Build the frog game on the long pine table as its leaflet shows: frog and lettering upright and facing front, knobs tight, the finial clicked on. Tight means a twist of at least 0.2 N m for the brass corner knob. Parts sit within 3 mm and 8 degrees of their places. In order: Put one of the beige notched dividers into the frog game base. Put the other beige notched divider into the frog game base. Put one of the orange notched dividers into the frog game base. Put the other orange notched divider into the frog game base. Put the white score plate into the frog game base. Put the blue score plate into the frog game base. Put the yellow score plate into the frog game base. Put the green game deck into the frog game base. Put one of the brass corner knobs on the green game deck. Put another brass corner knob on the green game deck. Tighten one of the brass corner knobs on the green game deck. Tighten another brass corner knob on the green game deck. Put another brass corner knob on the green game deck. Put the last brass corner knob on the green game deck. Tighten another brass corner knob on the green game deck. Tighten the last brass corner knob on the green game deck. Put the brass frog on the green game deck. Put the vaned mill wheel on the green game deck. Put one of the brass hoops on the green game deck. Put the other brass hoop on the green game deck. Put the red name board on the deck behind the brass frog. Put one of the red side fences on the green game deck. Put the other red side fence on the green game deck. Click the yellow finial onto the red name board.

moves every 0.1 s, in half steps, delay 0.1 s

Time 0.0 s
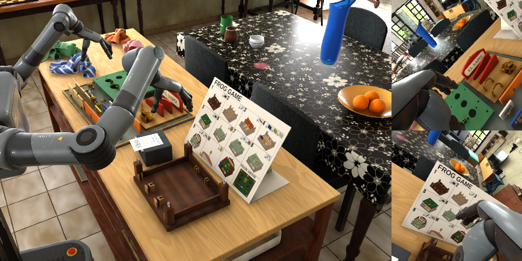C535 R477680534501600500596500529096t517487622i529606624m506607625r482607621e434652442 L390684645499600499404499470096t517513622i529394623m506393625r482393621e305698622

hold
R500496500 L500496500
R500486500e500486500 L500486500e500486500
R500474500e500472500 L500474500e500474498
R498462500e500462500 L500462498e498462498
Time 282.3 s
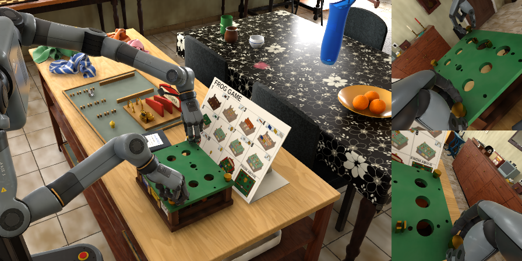C535 R480715461501600499600499492029t516524623i526569625m506569625r486543558e383678407 L492716539500600501453499588028t517475623i526430625m506431624r487458557e403641592

R500498496502432500500m500501500r500498507 L498500496500432500500i500499500r500501505e470504536
R500500498500432500500m500499500 L498502494498430500500i500501500r500501505
R500498498500430502500r500500503 L500502496498430498500r500501504
R500498498502424502500 L500500498500424498500r500501503
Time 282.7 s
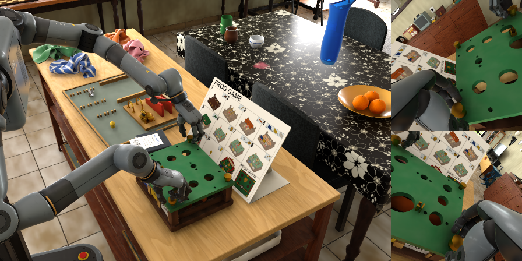C535 R480715460501600499590500543033t516522623i526571625m506572625r487540565e387665394 L492716538499600501415499553032t517477623i526428625m506429624r487459564e397645597

R502498498502414500500 L500500498500410500500
R504498496502406500500e568424475 L502502498500402500500
R504498494500402502500 L504502498502400500500
R504498498502400502500 L504502500502398500500
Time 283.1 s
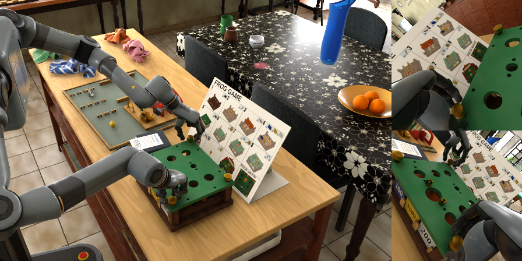C535 R480715460501600499552501585033t516522623i526571625m506571625r487540566e397652388 L492715538499600500400499497032t517477623i526429625m506429624r487460566e395654592

R504496500502400502500 L502502500502398500500e530520410
R502496500502400502500 L500502500502398500500
R502498500500400502500 L500500500502398502500
R502498502500406502500 L500500500502404502500
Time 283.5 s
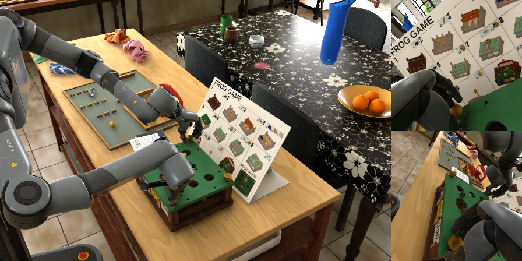C535 R480715459502600500480501598033t516522623i526571625m506571625r487540566e412650395 L493715537501600499430500429032t517477623i526429625m506429624r487460566e401659573

R502498502500420502500 L498502500502418502500e537462399
R500498500498428502500 L496502498500428504500e538442407
R500498500498446502500 L496498500502446502500
R500498500498474500500 L496496500502474500500
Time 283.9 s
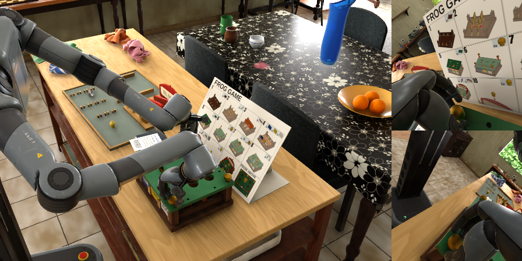C535 R481715459501600500422500563033t516522623i526571625m506571625r487540566e426651408 L493715538500600500492500400032t517477623i526429625m506429624r487460566e409649546

hold
hold
hold
R500500502
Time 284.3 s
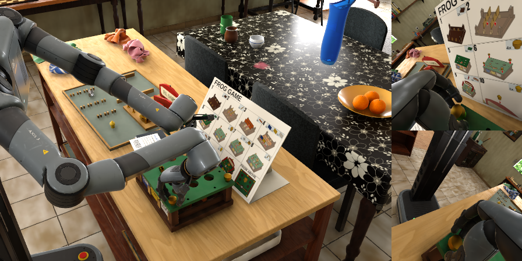C535 R480714459501600500418501558033t516522623i526571625m506571625r487540566e426650409 L493715538500600501499501400032t517477623i526429625m506429624r487460566e409649545

Rt500502501i500496500m500497500 Lt500498500i500502500m500503500
Rt500504501i499494500m500495500 Lt500496500i500504500m500505500
Rt500504500i499494500m500495500 Lt500496500i500504500
Rt500506500i500495500m500495500 Lt500496500i500504500m500505500
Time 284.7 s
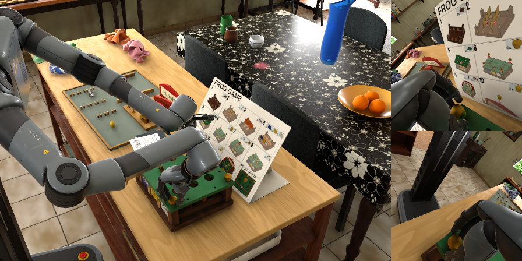C535 R481715459501600500418501558028t516524624i525568625m506569625r487540566e426651409 L493715538500600501499501400029t517476623i526430625m506431625r487460566e409649545

Rt501505499i500497499m500498499 Lt500496500i500504500m500504500
Rt502515496i499492498m500494498r500500498 Li500504500
Rt502521493i499489496m500492496r500500497 Lt500495499m500502499
Rt502519494 Lt501484495i499507498m500508497r500500498
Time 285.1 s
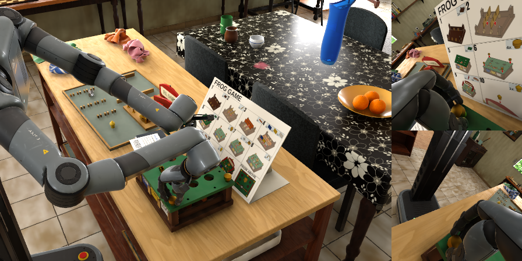C535 R481715459501600500418501558019t517529623i525564625m506564624r487540565e426651409 L493715538500600501499501400021t517472624i525435625m506436625r487460566e409649545

Rt502519494i499488497m500491497r500500497 Lt503473490i499512496m500513494r500500497
Ri499489497r500500497
R500498500500504500500t502518494m500492497 L500498502500504500500i499513496m500514494r500500497e503498514
R500498500500524500500t502516495i499490497m500493498r500500497 L502498502500524500500t502481494i499509497m500511496r500500497e502506558
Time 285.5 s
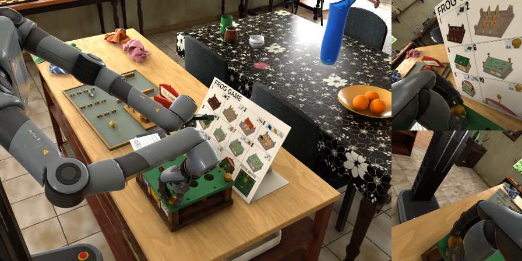C535 R481715459501600500419501558018t517530623i525564625m506564624r487540562e426651409 L493715537500600501498501400017t517470623i525436624m506437624r487460564e410649546

R498500500500544500500t502514496i499491497m500494498 L500498500500546500500
R498500500500554500500r500501497 L498498500500556500500i499509497r500500497
R498500500500560500500t502512497i499492498m500495498 L500500500498562500500e484510589
R498500500500580500500t502511497i500494498m500496498r500501498 L500500500498582500500t502481494m500510496r500499497
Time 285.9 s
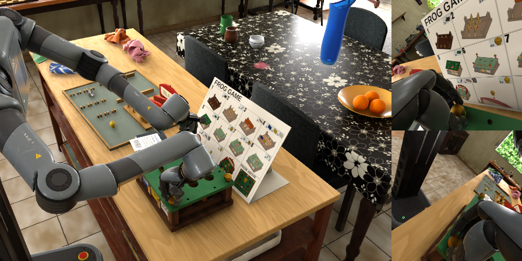C535 R480715459501600499443501582018t516530623i525563625m506564624r487541558e419651402 L493715537500600501465501406017t517470623i525436624m506437624r487460560e408652565

R498500502500600498500r500501499 L498500500500602500500t502483495i499508498m500509497
R498500502500606498500t502512497i499493498m500495498r500501499 L498500502500610500500t502484495i499507498r500499498
R498502500500606500500t502514496i499492498m500494498r500501499 L498500502498612500500m500508497r500499499
R498502502500602500500t502518494i499490497m500493497e424518471 L498500502498608500500t501485496r500499499
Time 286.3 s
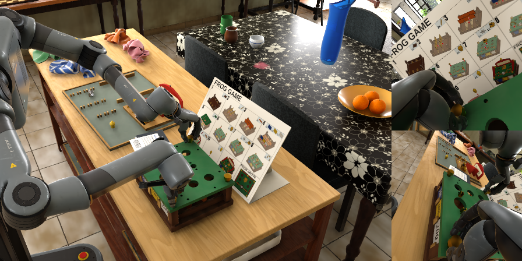C535 R480715459500600499514501599018t516529623i525564625m506564624r487542557e404649390 L492716537500600501410500457017t518471623i525436624m506437625r487459557e400650588

R498500502500598498500e423548493 L498500502500602500500r500499499
R498500502500592498500t503517495m500493498 L498498502500594500500
R498500502500582498500i499491497e442568528 L498498502498584500500
R500500502500576498500 L498500502498578500500t500485496
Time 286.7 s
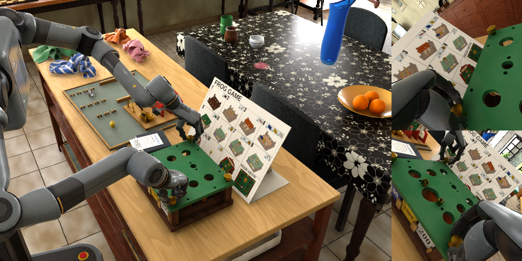C535 R480714460500600500570500571018t515530623i525563625m506564624r486542556e392657390 L492716538499600501402499522017t518470623i525436624m506437625r486458556e399644596

R500500502500570498500 L498500504498570500500
R498500502498560498500t503515496m500494498 L500498504500560500500
R498500502498556500500t503514496i499492497 L500498504500558500500t499487496
R500500502498560500500t503513497i499492498 L502498504500562500500e514524469
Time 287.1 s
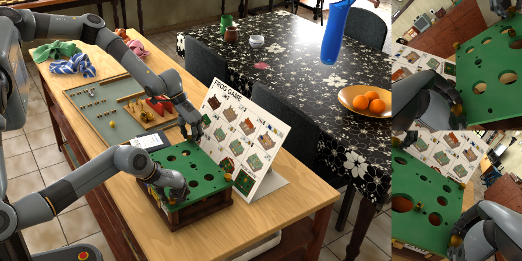C535 R480714460501600501598499521018t516530623i525564625m506564624r486542556e383674402 L492716538500600501431499572017t518470623i525435624m506437625r486458556e404633595

R500500502498568500500 L502498504500570500500t499488496i500507498m500507497e514548449
R500500504498576500500 L502498506500576502500e527546422
R500500504496560502500 L500500504500562502500
R500500502498528502500t502510497i499493498m500496498 L498500502500530500500t499487496i499509497m500509496
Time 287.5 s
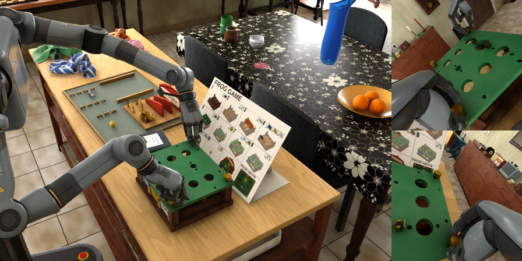C535 R480714460501600501595499470018t516530623i525564625m506564624r486542556e384683416 L492716538500600500476500597018t518470623i525435625m506437625r486458556e408641581

R498500502t502509497i500494498 L498498502500508500500t500483495i499511497m500510496
R498500502498500500500t502508498i500495499m500498499 Lt501481494i499511497m500511496
Rt502506499i500496499 Lt501480493i499512496m500512495
R498500502498498500500t501503500i500498500m500499500 Lt501490497i500506498m500506497
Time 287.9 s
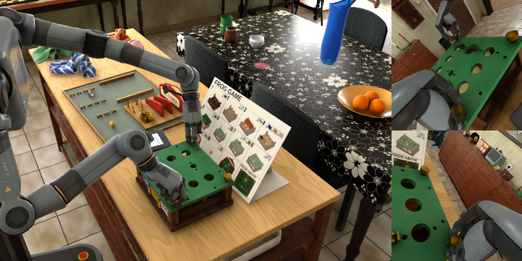C535 R480715460501600500593499464019t516529623i525564625m506564624r486542556e384683417 L492716538500600500484500599017t517469623i525435625m506436625r486458556e409641580

R498500502500496500500t500501500i500500499m500499500 L500498502500496500500t500501500i500500499m500501500
R498500502500492500500t500499500i500501500m500501500 L500498502500492500500t500501500i500499500m500499500
R498500502500488500500t500499500i500502500m500502500 L500498502500488500500t500502500i500498500m500498500
R498500502500478500500t500498500i500502500m500502500 L500500502500476500500t500502500i500498500m500498499
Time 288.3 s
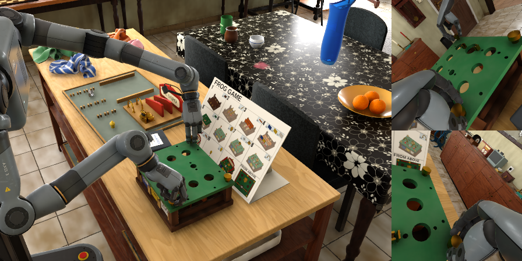C535 R480714460501600500595499468022t516528624i525565625m506566625r486542556e384682415 L492715538500600500480500598021t517471623i525433624m506435625r486458556e408641582

R498500500500460500500t500497500i500503500m500502500 L500500502500460500500t500503500i500498500m500498500
R498500498500444500500t500495500i501506500m500505500r500499504 L498500500500446500500t500505500i500496500m500494500r500501504
R498498498500432500500t501496500m500505500r500498506e501452434 L498500498500436500500i500496500m500496500r500502506
R498498498500426500500i500503500m500503500r500498507 L498500498500432500500i500496500r500502508e471504540
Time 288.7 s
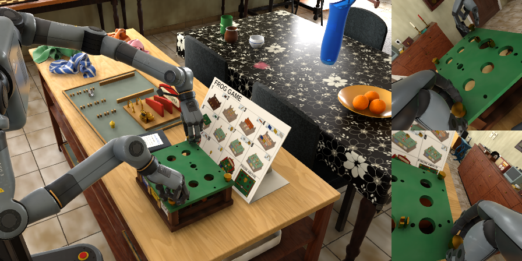C535 R480715461501600499600499501030t516524624i526570625m506570625r487542558e383676404 L492716539499600501449499586029t517475623i526430625m506430625r487458558e402641593

R500500496502424500500r500499506 L498500496500432498500i500499500
R500500496502422502500m500499500r500500504 L498502496498430498500i500501500r500500504
R500498498500420502500r500500503 L500500496498428498500i500502500
R502498498502416500500 L502500498500424500500r500500502
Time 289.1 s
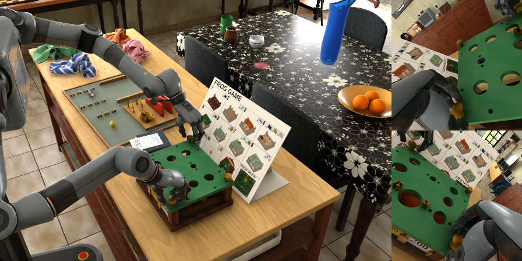C535 R480715460501600499582500557033t517523624i526571625m506571625r487540565e390660391 L491716538499600500412499548032t517477623i526428624m506429624r487460565e397646597

R502498498502410500500e563430478 L502502498500416500500
R504498496500404502500 L502502498500412498500
R504498498500398502500 L502502500502408500500
R504496500502394502500 L502502500502402500500
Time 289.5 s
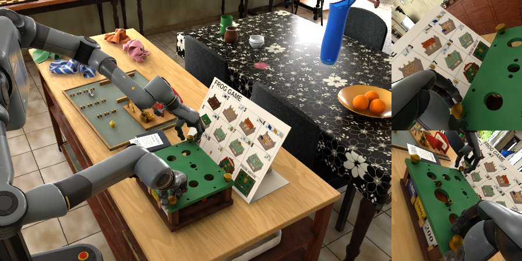C535 R480715459501600498526502597033t517523624i526571625m506571625r487540567e404650390 L492716538500600499401500486031t517477623i526429624m506429624r487460567e396657588

R502498500502392502500 L504502500502400500500
R502498500502390502500 L502502500502400502500e537506401
R502498500500388502500 L500500498502400502500
R502498502500410502500 L500500500502406502500
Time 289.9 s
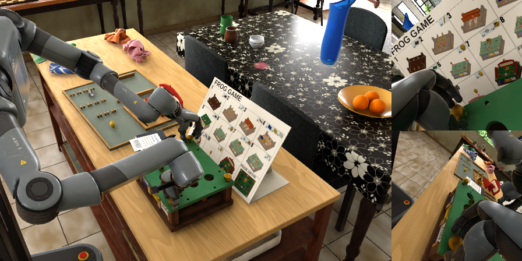C535 R480715459502600500447501585033t517523624i526571625m506571625r487540567e421651403 L493715538500600499437500422031t517477623i526429624m506429624r487460567e403659567

R500496502498454502500 L498502500502418502500e535462395
L496500498502426502500e537440403
L494496498502446502500
L496494498500474502500
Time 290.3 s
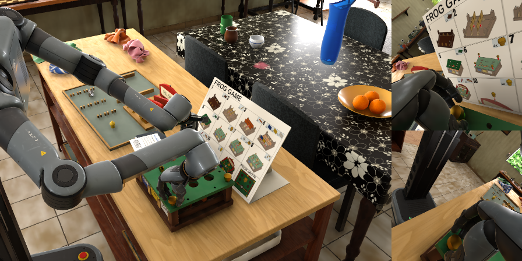C535 R481715460501600500423501564033t517523624i526571625m506571625r487540567e424651407 L493716538500600500487500401031t517477623i526429624m506429624r487460567e408652551

hold
L500500502500500500500
hold
R500500500
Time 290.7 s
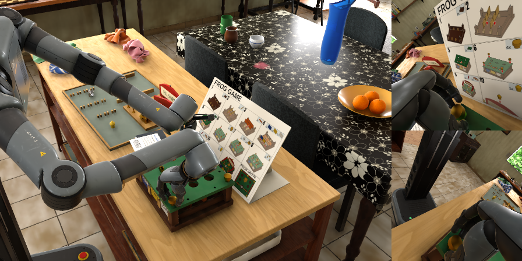C535 R480715460501600500423501564033t517523624i526571625m506571625r487540567e425651407 L493715538500600500499500400031t517477623i526429624m506429624r487460567e409648545

L498500498
L498500498
hold
hold
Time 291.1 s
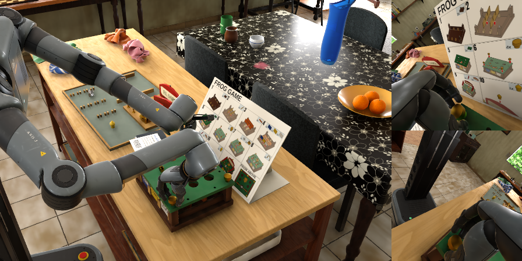C535 R480715459501600500424501564033t517523624i526571625m506571625r487540567e425651408 L493715538500600501498501400031t517477623i526429624m506429624r487460567e409649545

Rt500505500i499494500m500495500 Lt500496500i500504500m500505500
hold
Rt500505500i499493500m500495500 Li500504500m500505500
Rt500504500m500496500 Lt500497500i500505500m500504500
